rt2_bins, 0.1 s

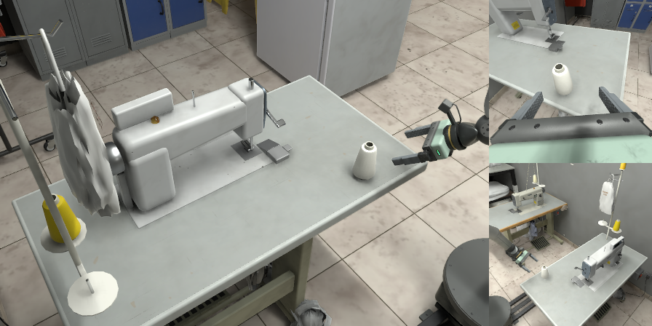R 399 -302 122, 36 -71 -60, -89 -45 0, 110. Base. Camera 1266 242 992, -39 -59 -70, -83 56 -1

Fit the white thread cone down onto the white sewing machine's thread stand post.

0 132 123 124 128 128 128 0 128 128 128
